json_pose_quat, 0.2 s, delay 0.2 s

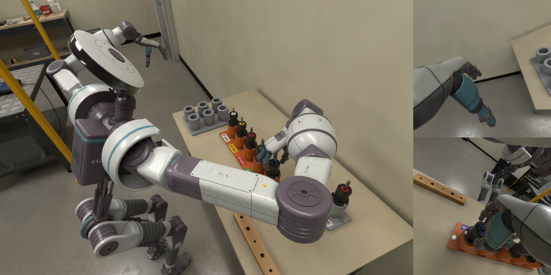R 531 -419 164, 0 0 -100, -87 48 0, 55, tips 22 20 153, 34 95 155, 9 96 154. L 603 587 330, 0 0 -100, -100 0 0, 119, tips 22 14 152, 30 -130 154, 6 -130 154. Camera -47 -740 916, 44 59 -68, 74 -66 -10
{"right": {"position": [0.531, -0.419, 0.164], "rotation": [0.002, -0.508, 0.862, 0.000], "gripper": 0.055, "thumb": [0.022, 0.020, 0.153], "index": [0.034, 0.095, 0.155], "middle": [0.009, 0.096, 0.154]}, "left": {"position": [0.603, 0.587, 0.330], "rotation": [0.000, 0.707, -0.707, 0.000], "gripper": 0.119, "thumb": [0.022, 0.014, 0.152], "index": [0.030, -0.130, 0.154], "middle": [0.006, -0.130, 0.154]}}

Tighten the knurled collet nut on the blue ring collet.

{"right": {"position": [0.530, -0.418, 0.163], "rotation": [0.001, -0.490, 0.872, -0.001], "gripper": 0.044, "thumb": [0.022, 0.022, 0.153], "index": [0.034, 0.086, 0.155], "middle": [0.009, 0.087, 0.154]}}
